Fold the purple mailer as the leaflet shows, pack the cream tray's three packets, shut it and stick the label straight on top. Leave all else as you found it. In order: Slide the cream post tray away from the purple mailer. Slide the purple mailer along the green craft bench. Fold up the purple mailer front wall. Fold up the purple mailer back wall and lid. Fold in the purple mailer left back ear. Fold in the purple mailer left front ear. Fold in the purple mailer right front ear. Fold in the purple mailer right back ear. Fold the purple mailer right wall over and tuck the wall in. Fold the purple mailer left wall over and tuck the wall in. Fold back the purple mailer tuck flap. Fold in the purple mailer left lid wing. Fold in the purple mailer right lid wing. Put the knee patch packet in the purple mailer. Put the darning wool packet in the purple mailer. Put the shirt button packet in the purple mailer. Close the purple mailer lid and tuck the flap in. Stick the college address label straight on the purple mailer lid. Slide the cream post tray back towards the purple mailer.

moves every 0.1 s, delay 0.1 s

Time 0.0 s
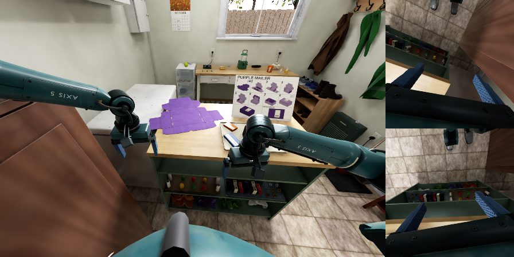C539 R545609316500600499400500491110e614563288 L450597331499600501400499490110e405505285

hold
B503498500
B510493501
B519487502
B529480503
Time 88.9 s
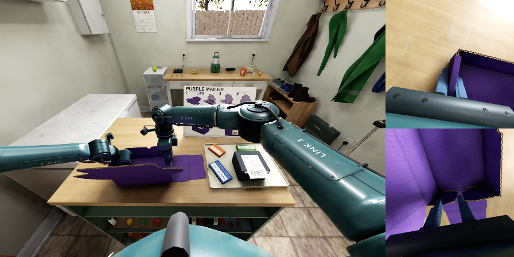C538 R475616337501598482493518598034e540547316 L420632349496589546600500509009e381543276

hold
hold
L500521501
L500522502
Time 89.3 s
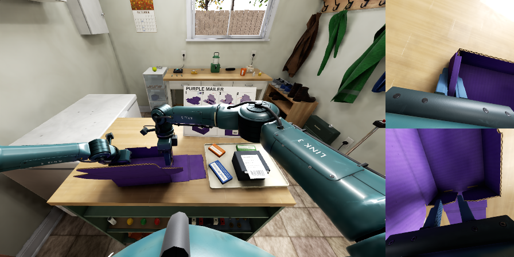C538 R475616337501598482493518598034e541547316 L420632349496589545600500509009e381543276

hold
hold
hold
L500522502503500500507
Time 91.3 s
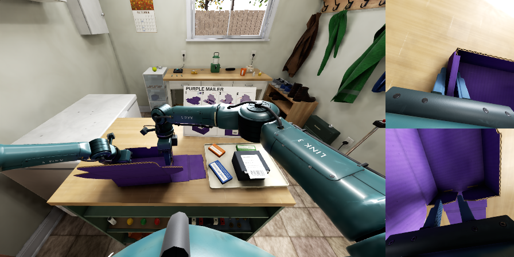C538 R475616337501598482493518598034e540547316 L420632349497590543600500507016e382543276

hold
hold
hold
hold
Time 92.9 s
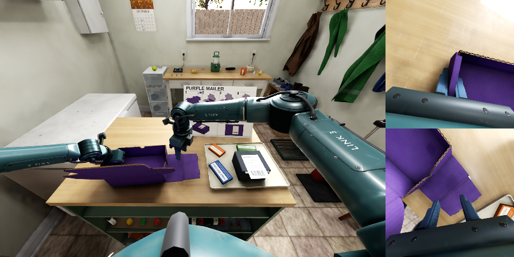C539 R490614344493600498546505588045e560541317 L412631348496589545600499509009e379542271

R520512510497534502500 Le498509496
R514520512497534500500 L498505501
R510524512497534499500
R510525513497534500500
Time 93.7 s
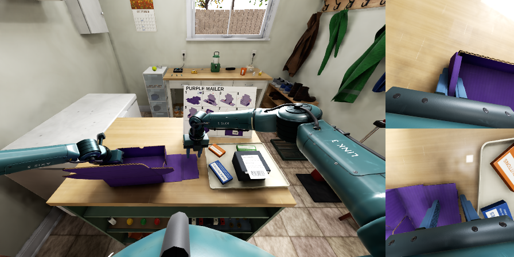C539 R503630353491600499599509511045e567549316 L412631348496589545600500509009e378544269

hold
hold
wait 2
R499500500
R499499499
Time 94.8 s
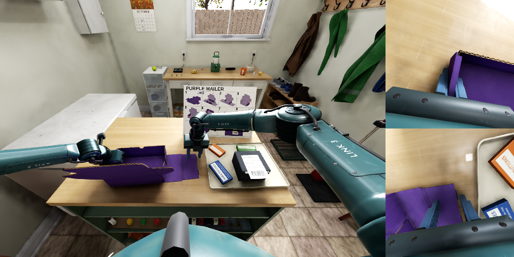C539 R503630353491600499599509509045e567549316 L412631348496589545600500509009e378544269

R497509501
R497513501
R497515501500500499500
R497511501
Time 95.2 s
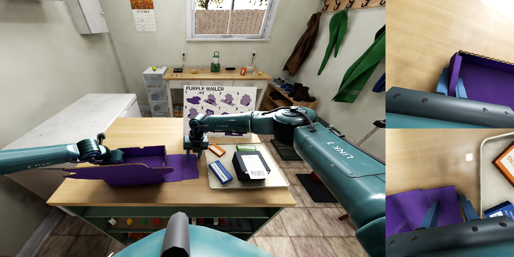C539 R502633354491600498599509509045e566551316 L412631348496589544600500509009e378544269

R498506500
L498503502
hold
hold
R494502499
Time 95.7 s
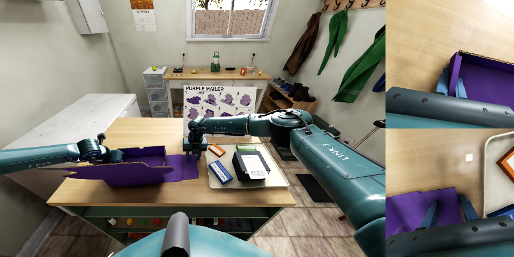C539 R501635354491600499599509509045e564553316 L411632347496590543600500509009e378544270

R490502499
R490502499
hold
hold
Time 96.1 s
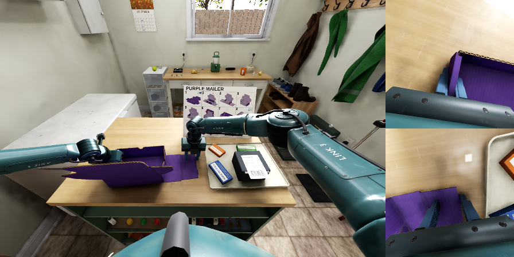C539 R500636354493600499599508509046e562553316 L411632347496590543600500510009e378544270

hold
R494496498500500504500
R494490498499499508500
R493485498498499517500
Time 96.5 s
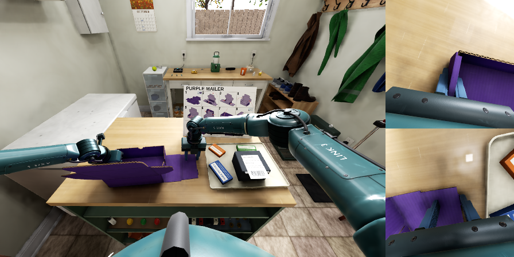C539 R500635354490600499599510509047e563553316 L411632347496590543600500510009e378544269

R492482498497500526500 L501503503
R492482498496500532500
R491483498496499535500
R491485498497499536500
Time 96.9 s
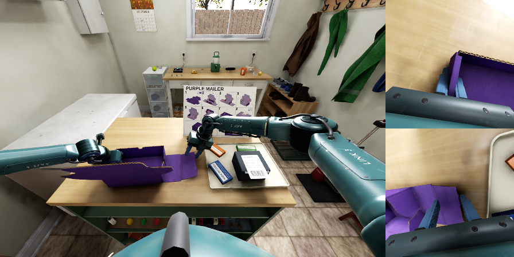C539 R499628354457590495590544508046e577555313 L410632347496590544600500509009e377544269

R492487499497500535500
R487488500498501529500
R481488500498501523500
R477481499498500515500
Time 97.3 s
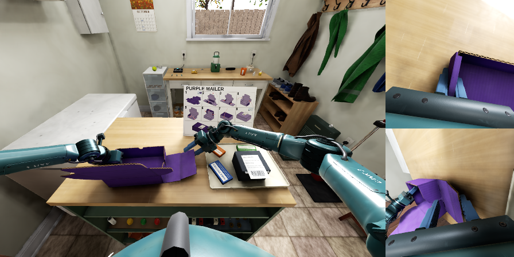C539 R495622353422562493562578506045e588569305 L411632347496590544600500508009e377544269

R476475497499499509500
R477469498500500507500
R475471497499500507500
R472475498499500509500
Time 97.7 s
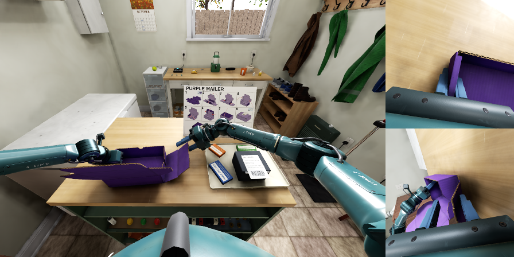C539 R485611352414550492550586505045e586571305 L411632347497590544600500508009e378544269

R469478498499500511500
R467484497499500513500
R465489497498500514500
R464497497498500514500
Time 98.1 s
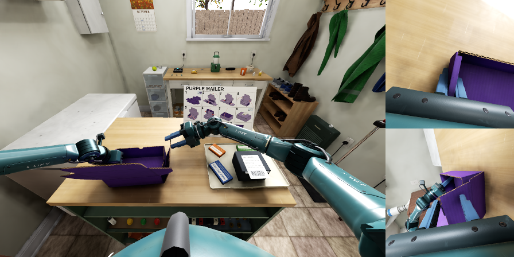C539 R472603351407535491535594504045e580574306 L411632347496590544600500508009e378544269

R466502498499500512500
R479503498500500507500
R492502499
R497501499
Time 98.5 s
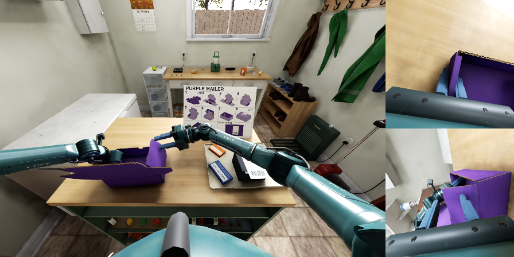C539 R462603350403522491522597503045e570581305 L411632347496590544600500508009e378544269

hold
R499503499
R505514500
R512526500499500498500
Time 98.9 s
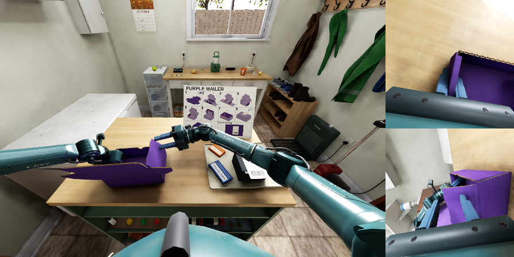C539 R462603350403522491522598503045e570582305 L411632347496590544600500508009e377544269

R513538501500500492500
R510541500501500484500
R504538499502500473500
R499533498502500465500
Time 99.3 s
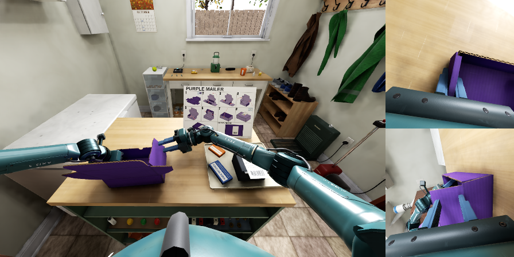C539 R466613351406534491534594504044e570582305 L411632347496591542600500509009e378544271

R492509501503500465500e480440529
R495505500504501464500
R496506500506502465500
R497508500507503465500
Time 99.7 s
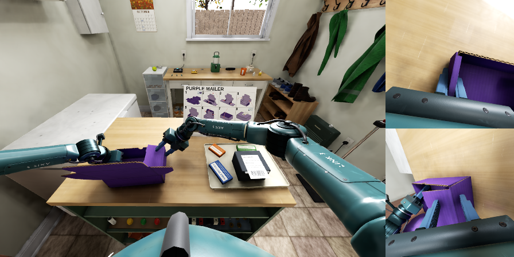C539 R464618350434575494574567508045e564561315 L411632347496590544600500509009e378544269

R497509500509503465500
R498509501510503466500
R499510501511503467500
R499511502511503471500
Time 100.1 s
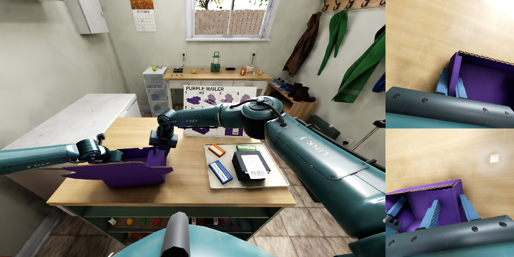C539 R463621350476597507597523510045e543544316 L411632347496590543600500509009e378544269

R500517503512502482500
R502524504515501494500e491507496
R505525505521500501500e508507503
R507519506525500502500e513507504
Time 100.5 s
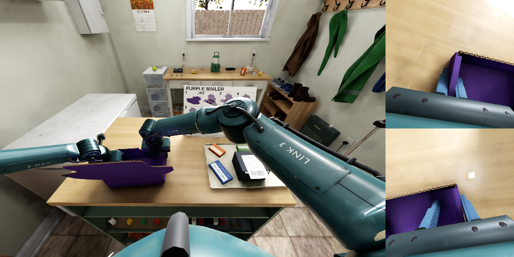C539 R463628351497596527600500510045e528543311 L411632347497590543600500509009e378544270

R505510504518500502500e509505503
Re503502501
hold
R501500502
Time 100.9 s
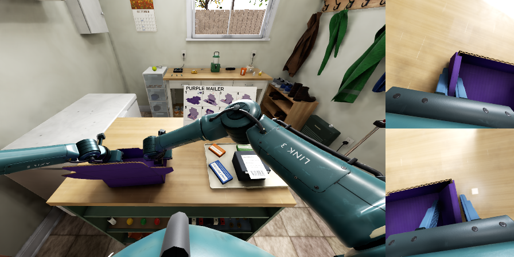C539 R464631351495589546599501510045e531545312 L412632347497590544600500508009e378544269

R501501502500500500463
R503501502e504504502
R506500501501501499500e508504502
R507500501e509503502
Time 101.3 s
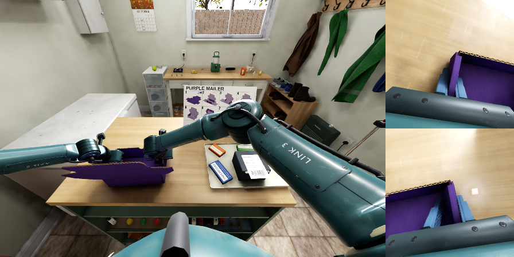C539 R465630352495588546599501510030e532545312 L412631347497590544600500508009e378544269

R506500500e506503502
Re504504501
R499502499
hold
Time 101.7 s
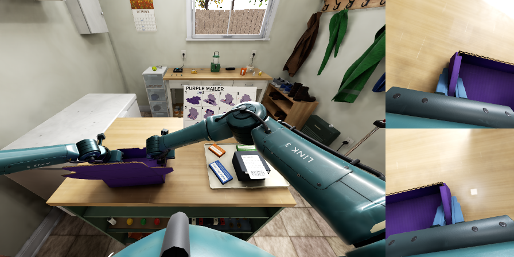C539 R467631352496588547600500509009e535547313 L411632347497590544600500508009e378544269

R498501499500499500497
R498502499
R498506499
R498509499
R498513499
R498517499
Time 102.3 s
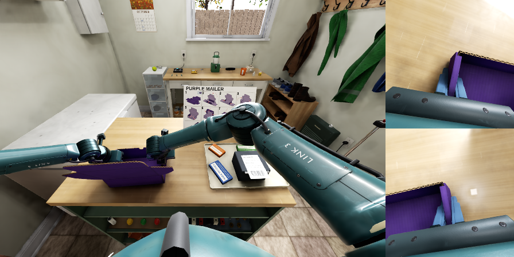C539 R467631352496588547600500509009e535547313 L411632347497590543600500509009e378544270

R499519499500500500506
R499521499
R499522499
hold
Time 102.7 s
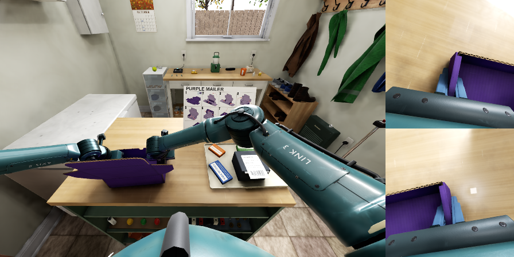C539 R467632353496589545600500509010e534549314 L411632347496591542600500509009e378544271

hold
hold
hold
hold
R500508501502500500500 L499500503503500500500
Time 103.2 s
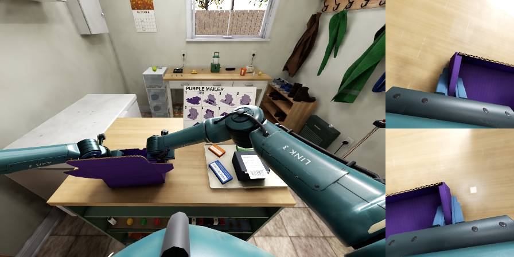C539 R467633353496590544600500509010e534549314 L411632347496591542600500509009e378544271

R502500502501500500500 L500500502500501500500
R507498502501501500500 L506500503
R515498503501502500500 L513500504500502500500
R527499503501503499500 L525500507499503500500
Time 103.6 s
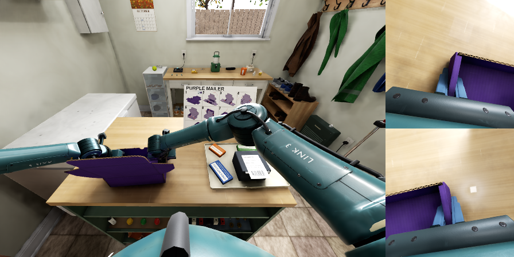C539 R469632352496590544600500508010e536548313 L413632347497590542600500508009e378544270

R537499504501504499500 L535501511499504500500e517500524
R545500505501505500500 L543501513499505500500e520500526
R547500505501505500500 L546501514500505500500e524503528
R548500504501506499500 L547501514500506500500e526504527
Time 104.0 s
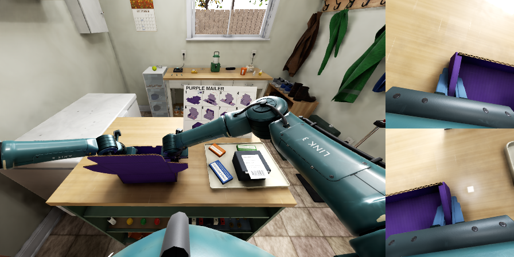C539 R485632353499590544600500502010e547545316 L428632352499591542600500502009e384545278

R548501503500506499500 L547502513499506500500e527502526
R544500504500505500500e533493500 L544502513499505499500
R538501503500505500500e527494499 L538501511499505500500
R527499503 L526500508e517505512
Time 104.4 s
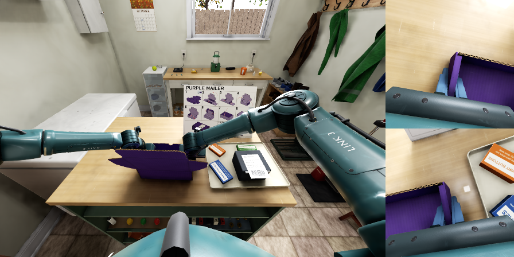C539 R504632355502590544600500495010e563542317 L447632358503591542600500495009e396546289

R516501501501502500500 L516501503500502500500e509506506
R507500501 L507501502
R502500501501501499500
R500500501
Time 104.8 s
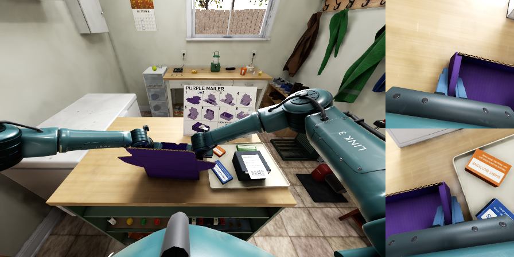C539 R510632355503590544600500492010e569540316 L453631360503591542600500492009e401547293

hold
R499500500501501500510 L499501500500501500536
R498499500502500500509 L499500500
R497498499 L499495500498500500500
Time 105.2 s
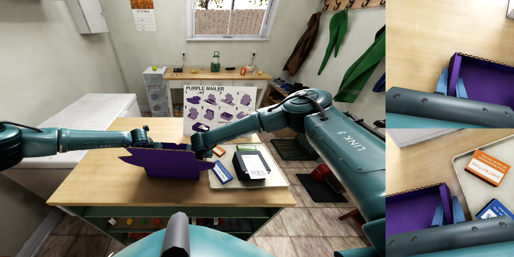C539 R510631355504589545600500492017e569540316 L453631359503591542600500492015e401547293

R498500498496500500500 L499477498491499500500
R500501498489500501500 L500458496483501501500
R501502498484500501500 L498451492481506500500
R500502498483500501500 L494455490485512499500
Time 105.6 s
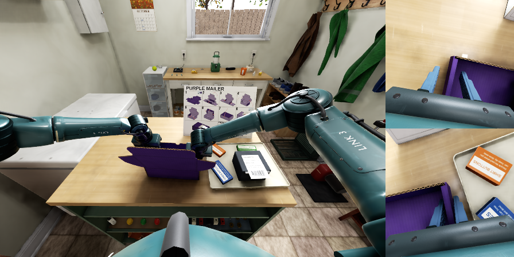C539 R509631355504592539600499492018e569540316 L453623359502595530600500492045e402541294

R499502498483500501500e497504501 L485464488496522497500
R499501498483500502500 L479473487506532494500
R499500498484500502500 L476478485510537492500
R500501498485500501500 L476478484511538491500
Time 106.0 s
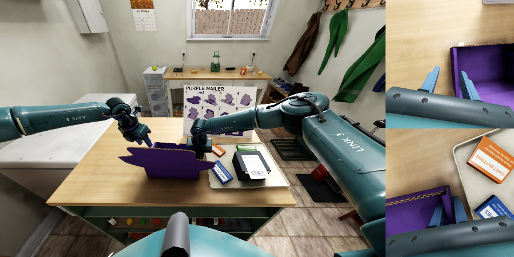C539 R509632354501599512600500492018e568542316 L446606353516596521590494457045e393536287

R500501498490500501500 L478479482513537490500
L480479480514535489500
L484478476517533486500
L488478473519531483500
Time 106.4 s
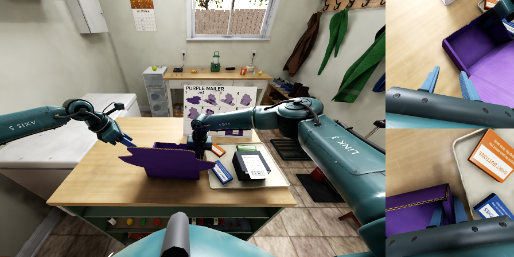C539 R509632353500600500600500492018e567545316 L438597345542588523556496417045e378539270

L490478471520529481500
L491477471521529481500
L494476470520528480500
L500475470516527479500
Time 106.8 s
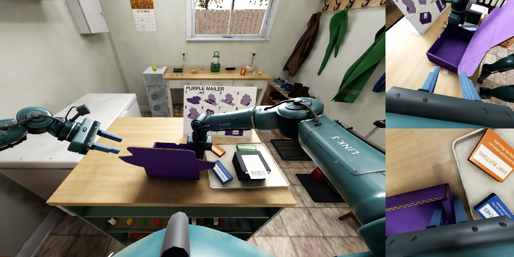C539 R509632353500600500600500492018e567545316 L434587333573565522518513402045e370545251

L517470472509523476500e500504499
L532468476502519476500e502504507
L526478485499512484500e502502508
L510492494
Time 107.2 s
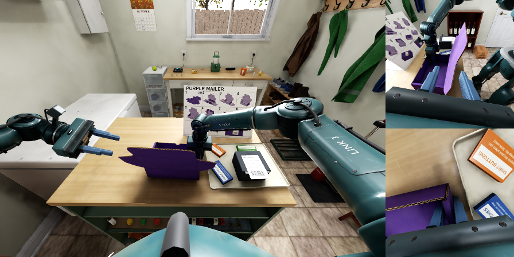C539 R509632353500600500600500492018e567545316 L442575322593536502494522403045e369547248

hold
hold
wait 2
L501500499
hold
